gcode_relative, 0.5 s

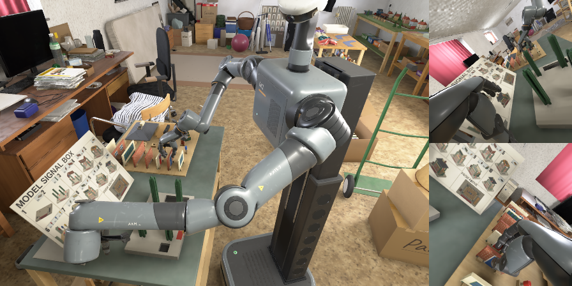R 454 -317 87, 1 0 -100, 94 -35 1, 20, tips 17 29 124, 25 65 125, 6 65 125, -13 40 67. L 683 126 154, 3 -27 -96, -13 95 -27, 96, tips 17 13 122, 29 -106 123, 6 -107 125, -18 -107 121. Base. Camera 475 682 829, -20 -80 -57, -97 23 1

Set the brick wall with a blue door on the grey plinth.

T1 G91 G1 X0.5 Y-0.2 Z-9.6 A0.0 B0.0 C0.0 S11.6
T1 M100 (thumb) -0.1 5.7 0.0
T1 M100 (index) -0.5 -5.3 -0.3
T1 M100 (middle) 0.0 -4.3 -0.5
